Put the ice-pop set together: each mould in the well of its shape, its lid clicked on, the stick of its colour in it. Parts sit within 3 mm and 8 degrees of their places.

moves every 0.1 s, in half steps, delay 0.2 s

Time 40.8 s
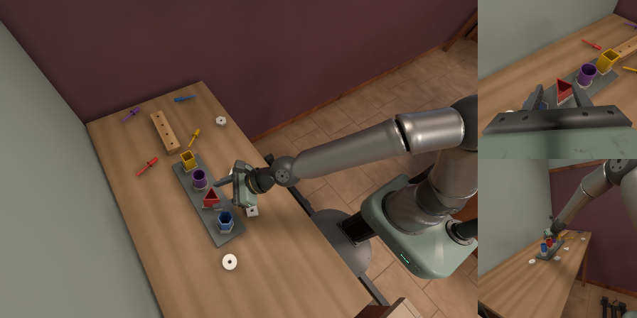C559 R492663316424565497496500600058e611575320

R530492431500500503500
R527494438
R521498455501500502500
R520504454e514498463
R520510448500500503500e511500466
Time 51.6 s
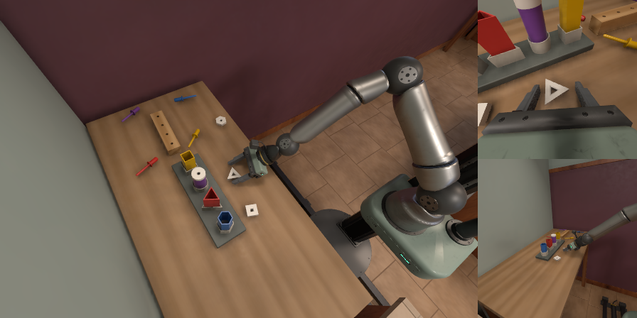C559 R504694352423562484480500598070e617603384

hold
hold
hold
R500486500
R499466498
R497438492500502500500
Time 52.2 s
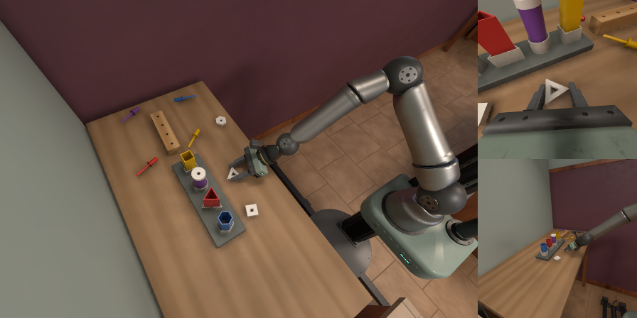C559 R504694352423562484480500598045e617603384

R492416486
R488406479502502499500
R485404474502504499500
R477414462500506500500
R473430455500508500500
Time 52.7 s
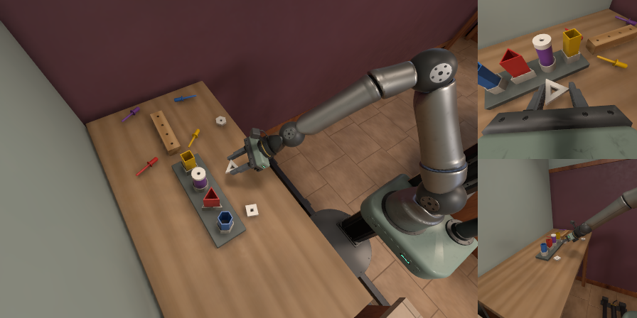C559 R502676349423562485481500598045e621588371

R473456455500508500500
R474478457500506500500
R475494459500506500500
R474498457501506502500
R473500453501506502500
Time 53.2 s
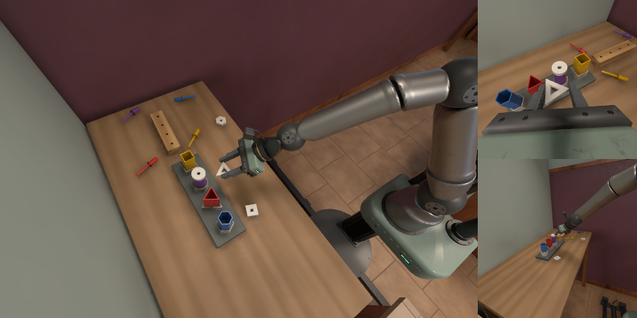C559 R496660337422562490487500599045e618576347

R472504451500506500500
R475506459500506500500
R482506471500506500500
R488510481
R493514485
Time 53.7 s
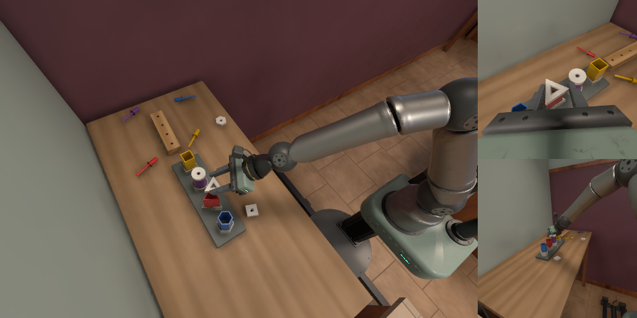C559 R488661324422562495493500600045e611576331

R497510492
hold
hold
hold
R500506500
R500512500
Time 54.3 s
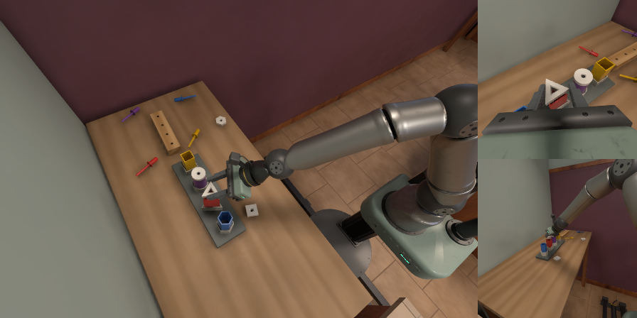C559 R486663322421562495494500600045e609578328

R500514500
R501512502500502500500
R501514502
R500516500
R498518501
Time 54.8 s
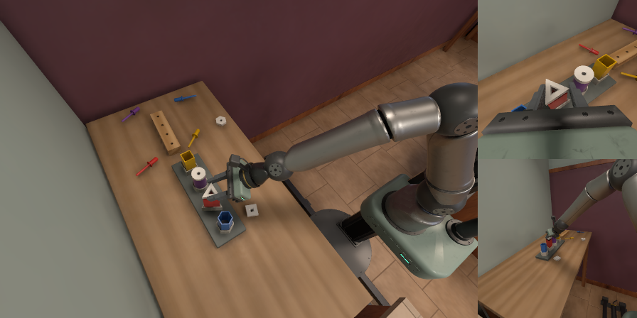C559 R487666322421562496495500600045e608579330

R500518500
R500516500
R500522500
R500526500
R500530500
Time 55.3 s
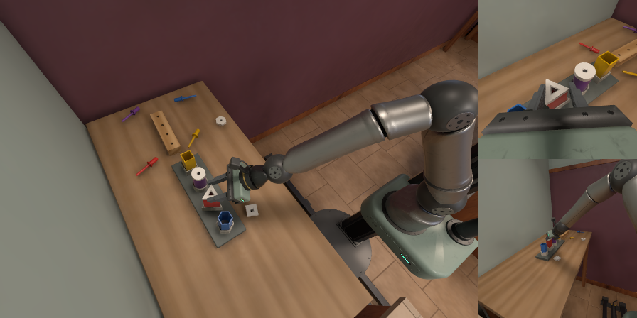C559 R486668322421561496495500600045e606580333

hold
hold
R500516500
R500506500501498494515
R500502500
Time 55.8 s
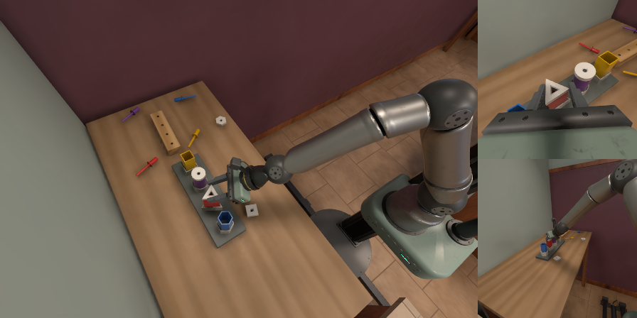C559 R486668322420560496495500600045e606581335

hold
hold
hold
R500500500
hold
